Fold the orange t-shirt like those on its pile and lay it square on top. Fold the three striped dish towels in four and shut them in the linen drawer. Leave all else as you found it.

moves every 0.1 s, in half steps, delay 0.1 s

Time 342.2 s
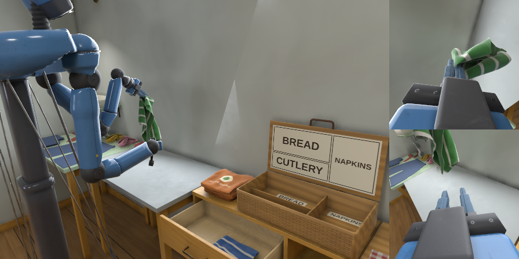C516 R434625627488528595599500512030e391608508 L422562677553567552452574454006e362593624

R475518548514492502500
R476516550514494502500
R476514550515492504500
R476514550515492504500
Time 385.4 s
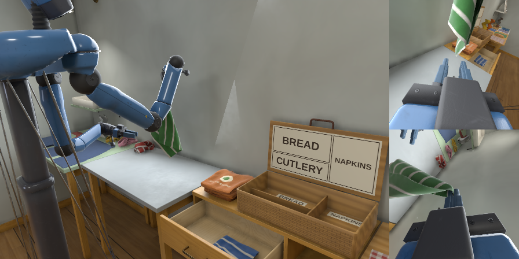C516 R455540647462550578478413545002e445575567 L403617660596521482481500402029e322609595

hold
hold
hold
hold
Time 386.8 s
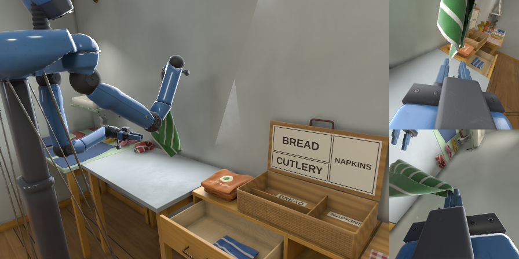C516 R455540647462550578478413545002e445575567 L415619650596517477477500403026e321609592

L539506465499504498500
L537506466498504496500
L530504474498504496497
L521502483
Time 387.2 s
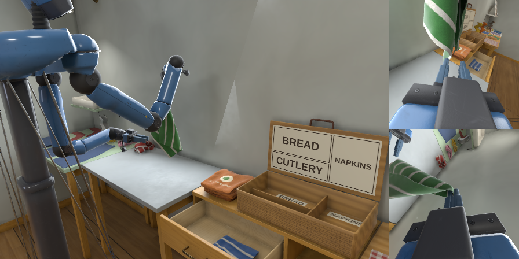C516 R455540647462550578478413545002e445575567 L423621643596515475475500403026e321609592

L509500491
L503500496500502500500
hold
hold
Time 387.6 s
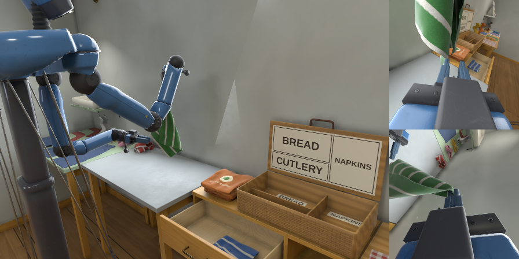C516 R455540647462550578478413545002e445575567 L426621641595515473473500404023e322609593

hold
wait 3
L497498499
hold
hold
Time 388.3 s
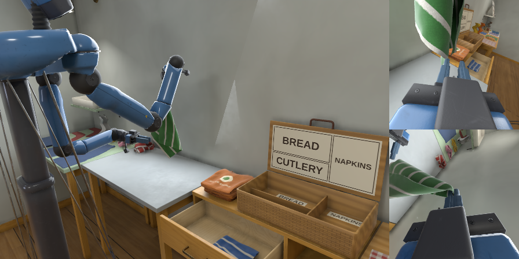C516 R455540647462550578478413545002e445575567 L426621641595515473473500404023e322609593

L500498500
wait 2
L502500495500496500500
L504500489500490500503
L506500486502486499500
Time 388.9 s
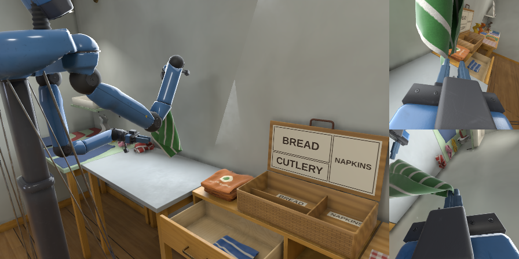C516 R456541648462550578478413545002e445575567 L426621640596515475475500403023e320608591

L509498482502484499500
L511500481500480500500
L513500485500478500500
L513500487500482500500
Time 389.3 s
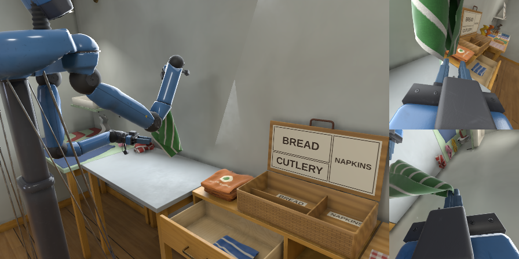C516 R455540647462550578478413545002e445575567 L428621636598515489489501401026e314608585

R500500500 L514500488500486500500
L519500493
L521502498
L524502504
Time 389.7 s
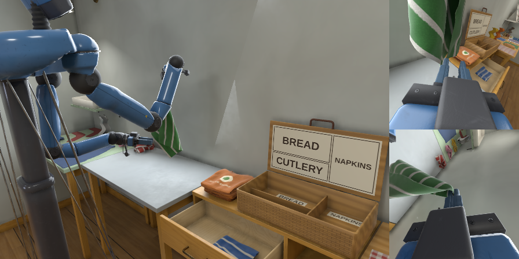C516 R455540647462550578478413545002e445575567 L432621634599515497497501400026e312608585

L523500506
L521502507
L521500510
L515500508
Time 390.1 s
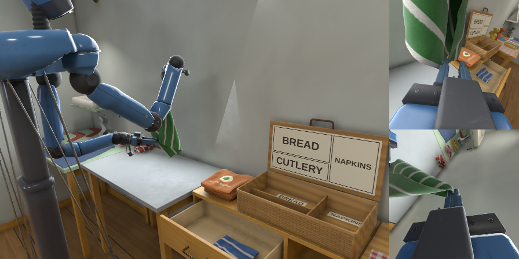C516 R456541647462550578478413545002e445575567 L438621636599515497497501400026e317608589

L510500506
hold
hold
L499500498
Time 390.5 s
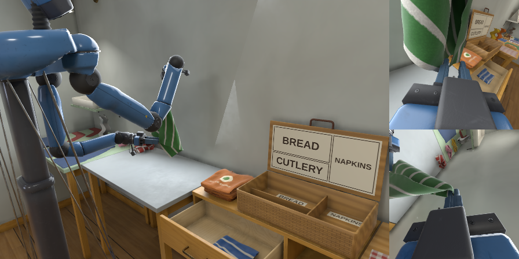C516 R456541647462550578478413545002e445575567 L439621637599515497497501400026e318608590

hold
hold
hold
L500500500
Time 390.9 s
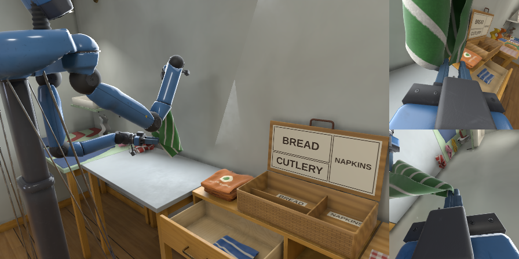C516 R455541647462550578478413545002e445575567 L439622637599515497497501400026e318608590

hold
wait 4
L500500504500500500503
L504500509500500500506
L511502513
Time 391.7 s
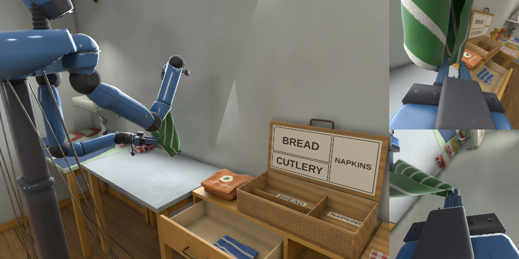C516 R455540647462550578478413545002e445575567 L440622638599515497497501400026e319608591

L516502510
L520500504
L521502498
L523502497
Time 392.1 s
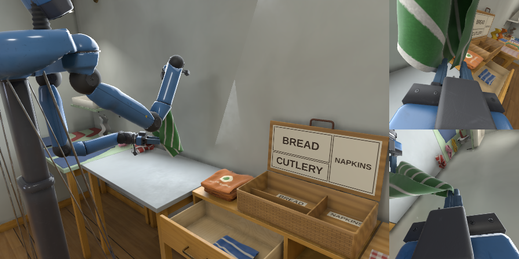C516 R456541647462550578478413545002e445575567 L443622639599515497497501400032e322609593

L521502496
L516500496
L513500498
hold
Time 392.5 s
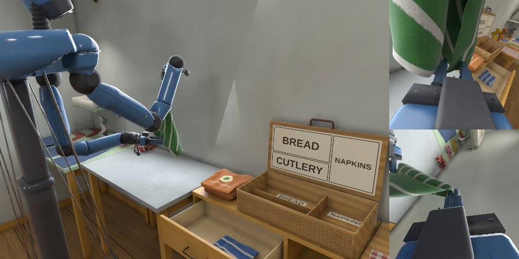C516 R456541647462550578478413545002e445575567 L448623639599515497497501400032e325608595

hold
hold
hold
hold
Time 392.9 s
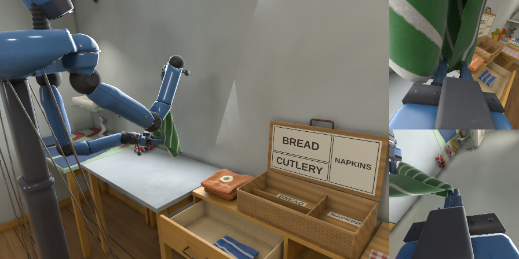C516 R456541647462550578478413545002e445575567 L448623639599515497497501400032e325608595

hold
hold
hold
hold
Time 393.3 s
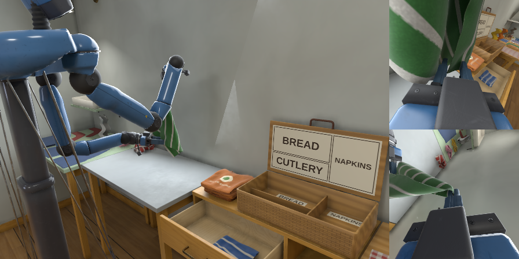C516 R455541647462550578478413545002e445575567 L448623639599515497497501400032e325608595

hold
hold
hold
hold
hold
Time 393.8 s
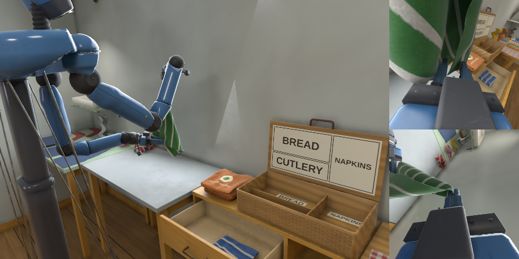C516 R455541647462550578478413545002e445575567 L448623639599515497497501400032e325608595

hold
L500498500500500500490
L500498500500500500490
L500498500500500500490
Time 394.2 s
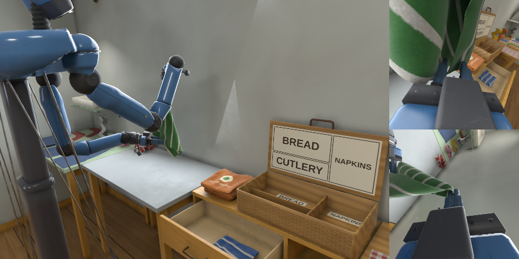C516 R456541647462550578478413545002e445575567 L448623639599515497497501400032e325608595

hold
L499500498499500498494
hold
L500500500500500500493
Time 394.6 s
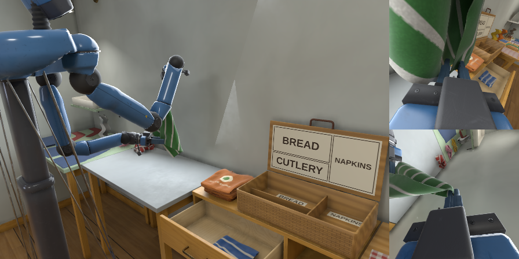C516 R456541647462550578478413545002e445575567 L448623639599514497497500400018e325608595

hold
hold
L498500501500500500492
L497500499500500500492
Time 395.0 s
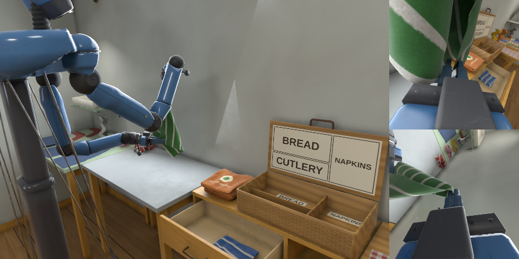C516 R456541647462550578478413545002e445575567 L448623639599514497497500400006e325608595

L499500498
hold
hold
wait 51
R504506491497506499500 L491496509504500504500
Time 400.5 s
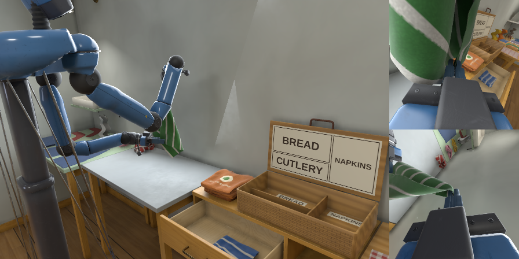C516 R455541647462550578478413545002e445575567 L448623639599514497497500400006e325608595

R510514484497512499500 L480494519510502511500
R515520477497518499500 L471492523512504514500
R518524469497522499500 L466488526515504517500
R519528466497524499500 L464488527517504521500
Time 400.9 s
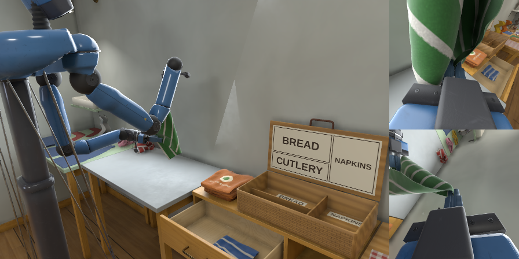C516 R459545642472552581484414549002e443580563 L442621644597525496494509401006e324608595

R517530467496524500500 L464490527517506521500
R516530465495524498500 L466490526516506519500
R516532465495524498500 L467490523516504519500
R514534466496524500500 L468490520517504521500
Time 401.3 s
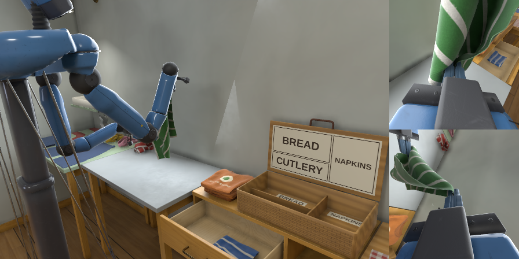C516 R463552635489554583493416554002e439587556 L434619649592540497488520403006e325608596

R512534465496522500500 L470490517517504521500
R512536461493522499500 L471488514516504519500
R513540458493524499500 L471488510514506520500
R510542457492522502500 L470488508514506520500
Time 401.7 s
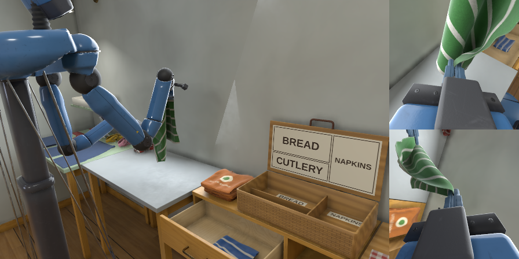C516 R466560626504558582503418558002e433594549 L427616653584554499480529406006e326608597

R509542455490520503500 L470488506515504517500
R506542454490520503500 L470488504515504517500
R505542455492520502500 L471488501513504518500
R502542454492520502500 L473488500512504516500
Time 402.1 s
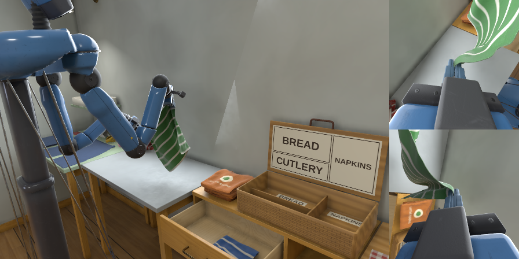C516 R467569617513563577512422561002e428598544 L422614654577563503474536410006e326608598

R499544453492520502500 L472490498514504515500
R499544453490520503500 L471490496515504517500
R498542456490520503500 L472492494513504518500
R496544455492518502500 L474492493512504516500
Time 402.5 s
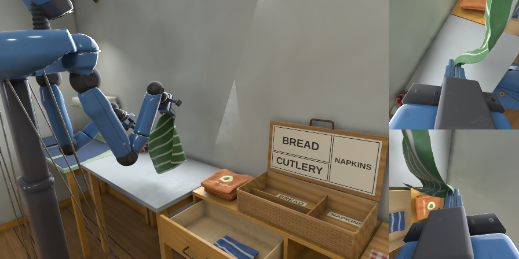C516 R467580606525568569524427564002e418604534 L414612653568573509465542416005e327608598

R494544456492518502500 L475494490512504516500
R491544455491520504500 L473498487515504517495
R489544456489520505500 L472498485515506517500
R488544454487520506500 L471498483513506518500
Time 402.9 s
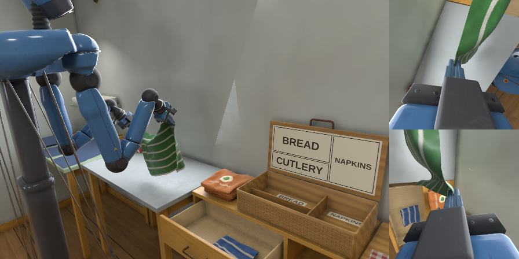C516 R466590596533573560535432564002e408607526 L408611650558580515457546422004e326608596

R487544455486520507500 L471500483513504518500
R485544456486518507500 L471502481515504517500
R483544457486518507500 L469502478516504519500
R480542456486518507500 L470502475514504520500
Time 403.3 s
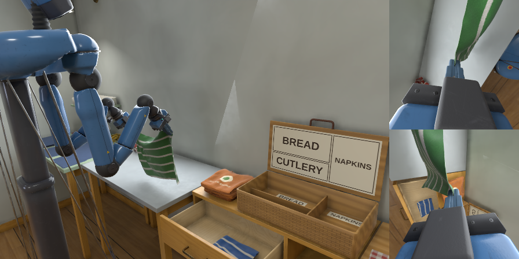C516 R463598587536580548547440565002e402608521 L403611646549585522449548428002e324609594

R478542455487518506500 L469502473513504518500
R476542456487518506500 L467504474514506515500
R477538458487516506500 L469504473514506515500
R481530467490514507500 L475504477511504513500
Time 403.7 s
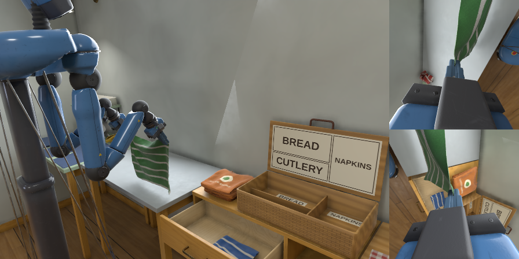C516 R458608577538586535558449563002e394608513 L396612641538588530440548436002e319608591

R487522478492510506500 L484504486507502510500
R493512490 L493502495
L499500498
hold
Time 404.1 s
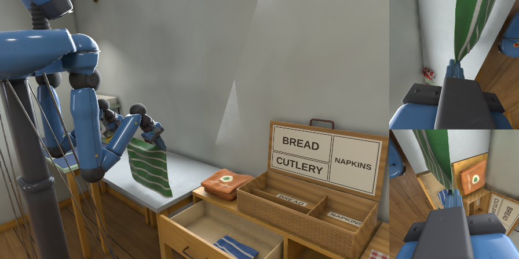C516 R455612573537588529563453562002e391608509 L392612638534588533437547439002e315608590

hold
hold
hold
hold
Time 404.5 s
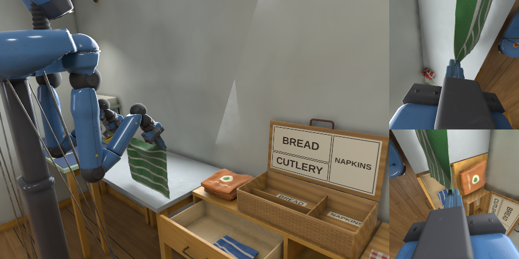C516 R456612573537588529563453562002e391608509 L393612638534588533437547438002e315608590

hold
hold
hold
hold
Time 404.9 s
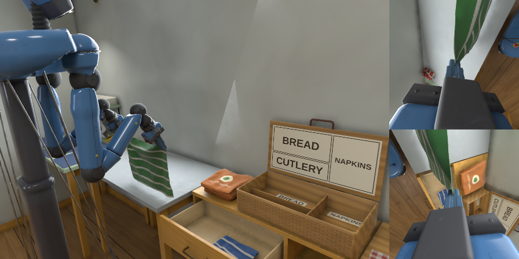C516 R456612573537588529563453562002e391608509 L393612638534588533437547438002e315608590

hold
hold
hold
hold
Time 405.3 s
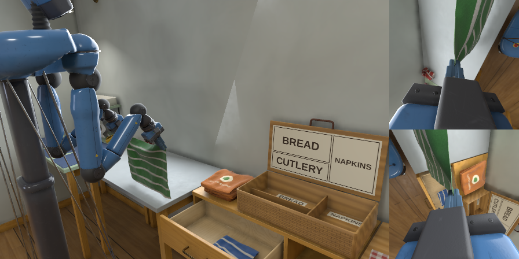C516 R456612573537588529563453562002e391608509 L393612638534588533437547438002e315608590

hold
hold
hold
hold
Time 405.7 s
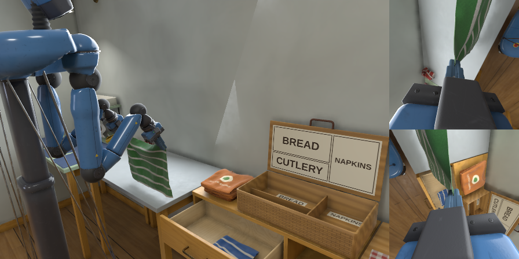C516 R456612573537588529563453562002e391608509 L393612638534588533437547438002e315608590

hold
hold
hold
hold
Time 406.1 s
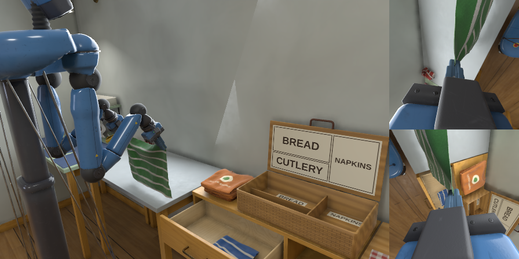C516 R456612573537588529563453562002e391608509 L393612638534588533437547438002e315608590

hold
hold
hold
hold
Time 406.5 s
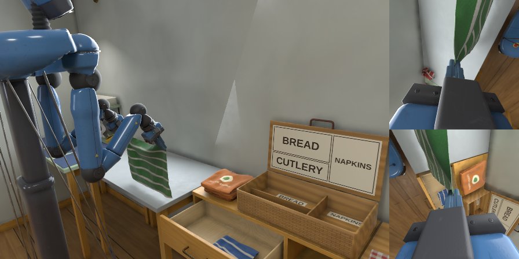C516 R456612573537588529563453562002e391608509 L393612638534588533437547438002e315608590

hold
hold
hold
hold
R501510502 L499510503
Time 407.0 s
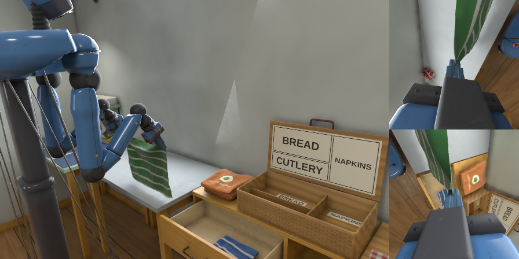C516 R456612573537588529563453562002e391608509 L393612638534588533437547438002e315608590

R504520504 L499520507499500503500
R508528507498500501500 L502528513
R512530512 L509530518
R518528518 L516528523
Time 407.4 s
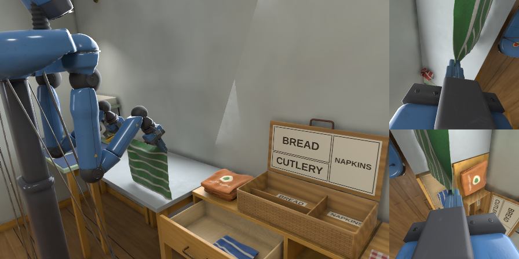C516 R457617575537589528563454562002e391608508 L393617640532589533436546438002e315608589

R525522523499500503500 L522522527498500501500
R529514526 L527514527
R529510528 L529510528
R528510529 L529510528
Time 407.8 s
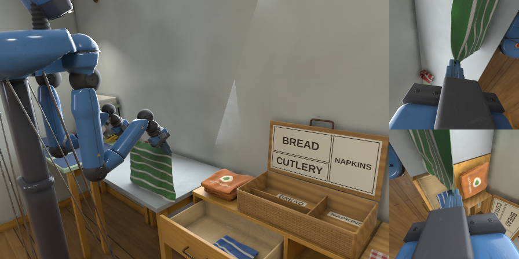C516 R463621580536589528564455563002e395608514 L398622646532589532436545438002e320609592

R527512527501502497500 L527512527502500499500
R526516525 L526514525
R525518523502500499500 L523518524502500499500
R525520523 L526520525
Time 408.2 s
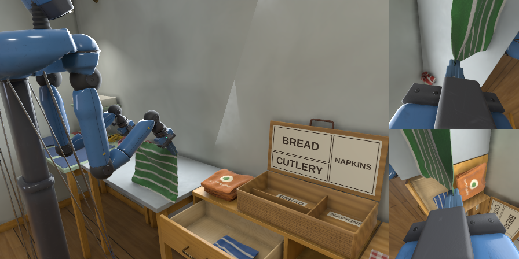C516 R468624585537589528564454562002e398609517 L404625651532589532436546438002e324608594

R525522523502500499500 L525524523502500499500
R524526522 L522524522
R522526522 L522526522
R521528519 L521528519
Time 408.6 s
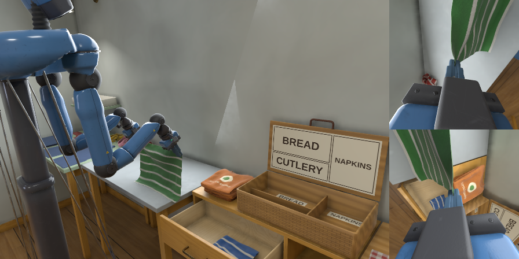C516 R474629591537588529563454562002e401608520 L409630656533589533437546438002e328608597

R517530516 L518528518
R513524513 L513524513
R509516509 L508516507
L504506503
